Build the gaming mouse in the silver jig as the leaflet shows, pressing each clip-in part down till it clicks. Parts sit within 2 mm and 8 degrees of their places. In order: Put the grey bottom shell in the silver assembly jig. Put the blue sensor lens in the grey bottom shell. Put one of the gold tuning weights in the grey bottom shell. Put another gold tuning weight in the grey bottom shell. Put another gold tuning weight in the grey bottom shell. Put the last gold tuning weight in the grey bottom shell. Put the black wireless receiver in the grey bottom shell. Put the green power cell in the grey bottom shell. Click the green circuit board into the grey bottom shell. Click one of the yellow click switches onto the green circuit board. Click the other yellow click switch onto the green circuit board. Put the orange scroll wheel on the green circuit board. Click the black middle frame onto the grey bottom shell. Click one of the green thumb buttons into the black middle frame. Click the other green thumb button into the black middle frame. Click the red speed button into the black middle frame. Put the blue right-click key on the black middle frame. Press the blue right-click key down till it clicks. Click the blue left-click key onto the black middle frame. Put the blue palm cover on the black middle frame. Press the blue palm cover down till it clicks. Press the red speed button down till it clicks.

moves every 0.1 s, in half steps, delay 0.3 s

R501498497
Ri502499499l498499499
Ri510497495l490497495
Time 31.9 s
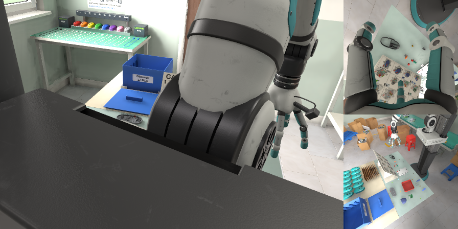C530 R576601405500600500413500549158t500410647i585472647m553573647r447573647l415472647e537464347

Ri519494489l481494489
Ri518494489l482494489
Ri516495489l484495489
Ri512496491l488496491
Ri507498494l493498494
Ri504499496l496499496
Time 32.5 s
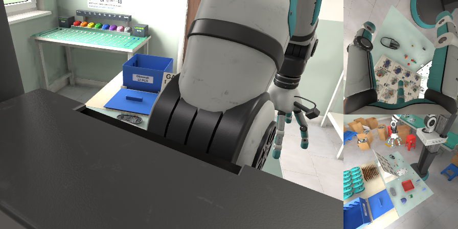C530 R576601405500600500413500549158t500410647i605466636m553573647r447573647l395466636e537464347

hold
B500503501
B500510505
B500519510
R494498500 B500529514
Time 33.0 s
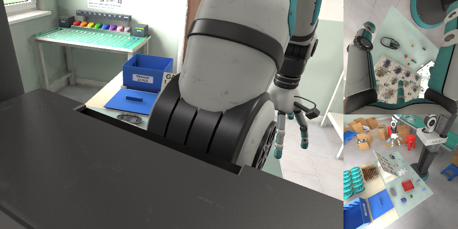C530 R576601405500600500413500549158t500410647i612464629m553573647r447573647l388464629e536464348

B499538518
B499545522
B499550526
B498555528
B498559529
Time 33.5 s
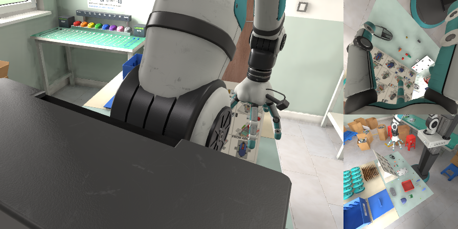C530 R554601417500600500410500544158t500410647i613464629m553573647r447573647l387464629e518464357

B498560530
B498560530
B498559529
B499556528
B499551526
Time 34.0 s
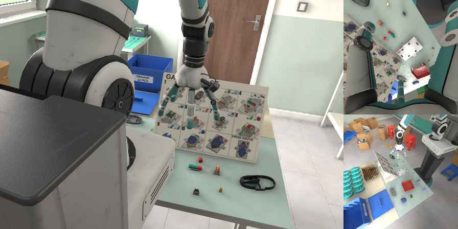C530 R510601436500600500406500533158t500410647i613464629m553573647r447573647l387464629e482464373

B499545523
B499537519
B499529514
B500520510
B500511506
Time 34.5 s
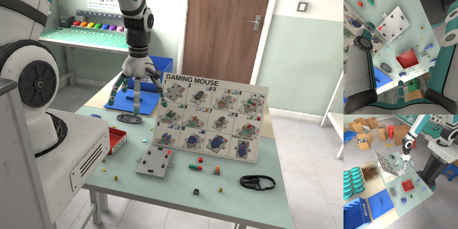C530 R473601448500600500403500524158t500410647i613464629m553573647r447573647l387464629e452464382

hold
hold
hold
hold
hold
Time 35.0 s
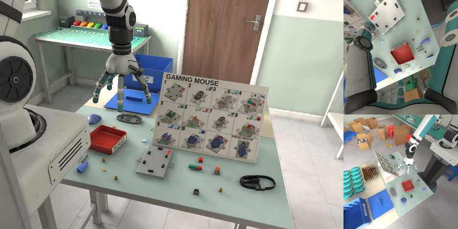C530 R466601450500600500403500522158t500410647i613464629m553573647r447573647l387464629e445464384

R517496484500502500500t500504500m498497500r502497500
R535494469500506500500t500507500m496494500r504494500
R558504453500514500500t500510500m494492500r506492500
R575518439500520500500t500510500m494492500r506492500
R580528434500526500500t500509500m494492500r506492500
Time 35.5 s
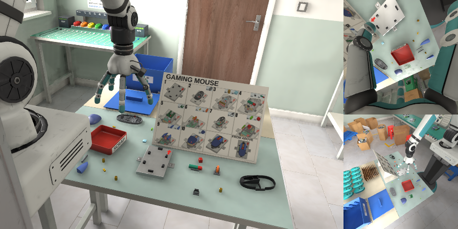C530 R469601447500600500403500524156t500414647i613464629m551570647r449570647l387464629e446463382

R578536435500528500500t500507500m494492500r506492500
R563546446500524498500t500505500m494491500r506491500
R545554460500520498500t500505500m494491500r506491500
R524550478500512498500t500506500m494492500r506492500
R507542491500506498500t500507500m498497500r502497500
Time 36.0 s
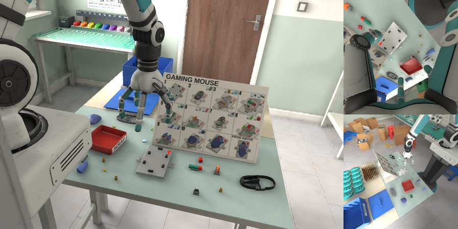C530 R488608432499600500410499544129t500427647i613464629m542558647r458558647l387464629e454464380

R500522498t500508500m498497500r502497500
Rt500499500m498498500r502498500
R500498496t500510500i499500502m491489499r509489499l501500502
Rt500499500i500500501m499499500r501499500l500500501
Rt500503500
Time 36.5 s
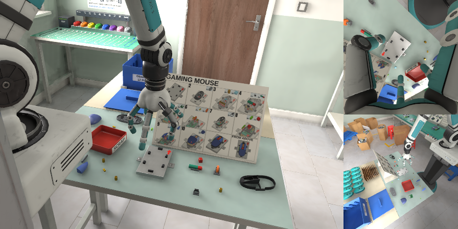C530 R493619429500600500414500551109t500436647i613464629m536550647r464550647l387464629e462469385

Rt500500499
hold
hold
Ri501500499l499500499
hold
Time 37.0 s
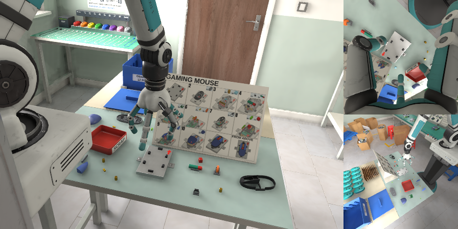C530 R493619428500600500414500551104t500440646i612464630m535548647r465548647l388464630e462469385

hold
Ri502499498l498499498
R500498498
Ri502499498l498499498
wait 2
R500496498
hold
Re495504492
Re493508489
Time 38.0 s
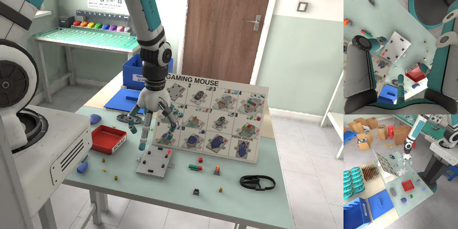C530 R493619428500600500414500551104t500440646i613463629m535548647r465548647l387463629e461469385

Re491510487
Re491512485
Re488514481
Re486516479
Re484518477
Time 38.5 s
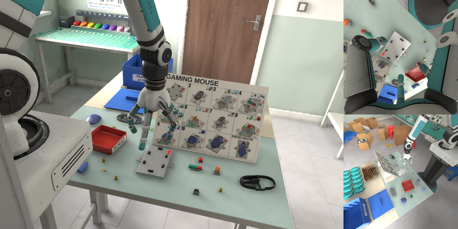C530 R493618428500600500414500551104t500440646i613463629m535548647r465548647l387463629e459471382

Re484522475
Re484524475
Re484524475
Re484524475
Re484526475
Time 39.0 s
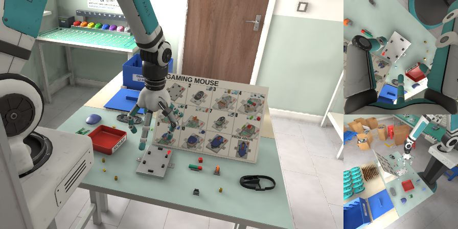C530 R493618428500600500414500551104t500440646i613463629m535548647r465548647l387463629e455477376

Re484528475
Re484528475
Re484528477
Re484530477
Re484532477
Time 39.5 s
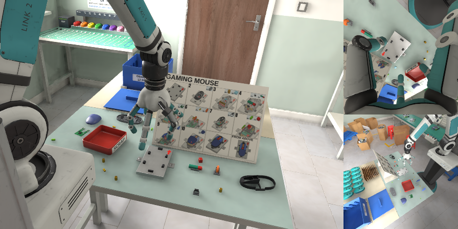C530 R493618428500600500414500551104t500440646i613463629m535548647r465548647l387463629e450484369

Re484532477
Re486528481
Re491524485
Re493520489
R502500498e495516490
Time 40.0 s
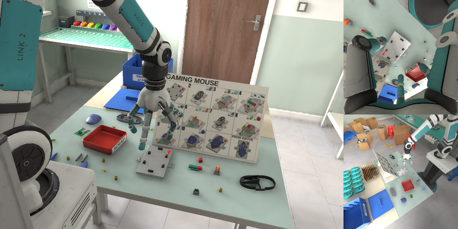C530 R493618428501600500414500551104t500440646i613463629m535548647r465548647l387463629e446493363

Re495512494
hold
hold
hold
hold
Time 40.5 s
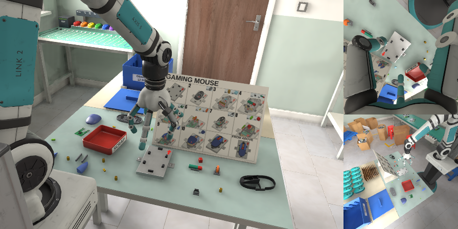C530 R493618428500600500414500551104t500440646i613463629m535548647r465548647l387463629e444497361

R487500515t500502501m499499500r501499500
R473500537502498500500t500506501m497496500r503496500
R455512562502494500500t500509501m495493500r505493500
R445526579502492500500t500511500m494491500r506491500
R438536588502492500500t500511499m493490500r507490500
R438536592504490500500t500511495m493490496r507490496
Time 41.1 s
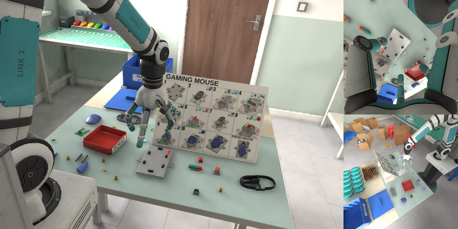C530 R489619434501600500414500550098t500444647i613463629m534546647r466546647l387463629e445498365

R442534594504488500500t500511491m493490491r507490491
R446532595504488500500t500511488m493491488r507491488
R451532601504488500500t500511490m494492489r506492489
R457530604506488499500t500510494m494492494r506492494
R463528606506488499500t500507498m494491497r506491497
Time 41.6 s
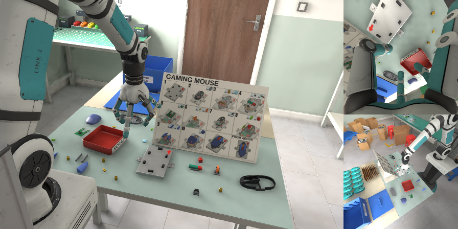C530 R472628460501600502409501542061t500461641i613463629m523531641r477531641l387463629e445505384

R467524605506488499500m494491499r506491499
R468524607506488499500t500502500m497495500r503495500
R470526609504488500500t500503500m497496500r503496500
R470530607504488500500t500504500
R471534603506490499500t500504500
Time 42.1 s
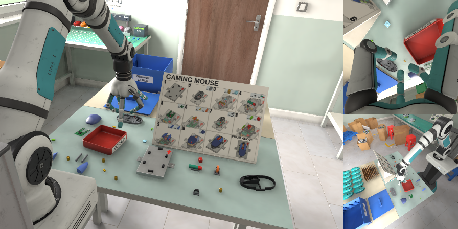C530 R460637489502600505405500531033t500473633i613463629m514519633r486519633l387463629e443520404

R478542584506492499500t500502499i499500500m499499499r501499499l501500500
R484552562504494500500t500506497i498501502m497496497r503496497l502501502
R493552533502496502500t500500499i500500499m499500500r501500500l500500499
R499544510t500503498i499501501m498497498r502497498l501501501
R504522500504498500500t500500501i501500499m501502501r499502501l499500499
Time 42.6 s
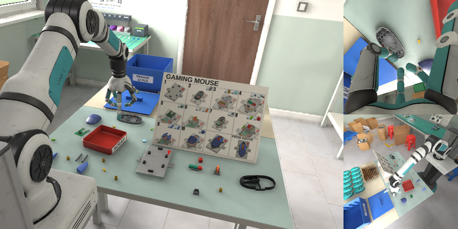C530 R452647517502600507402500522025t500478632i612463630m512516632r488516632l388463630e440542421

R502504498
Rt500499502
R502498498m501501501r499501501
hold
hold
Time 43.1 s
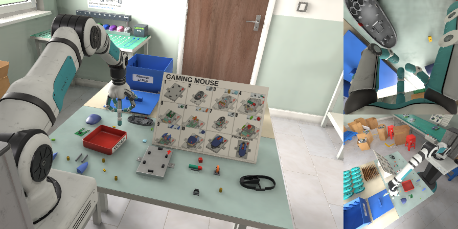C530 R451655520502600509402500520023t500480632i612464629m511516632r489516632l388464629e440546423

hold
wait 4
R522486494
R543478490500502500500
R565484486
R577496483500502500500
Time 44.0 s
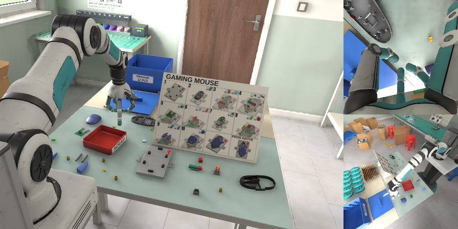C530 R453654519502600509402500520024t500480633i613464629m512516632r488516632l387464629e441546423

R565508486500502500500
R541514492500502500500
R520510496
hold
hold
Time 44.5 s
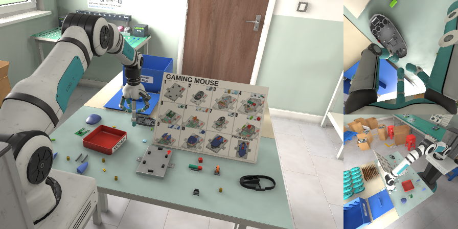C530 R469654517502600509402500522024t500480633i613464629m512516632r488516632l387464629e449546422

hold
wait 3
R502518498
R502536500
R502536502
R500526500
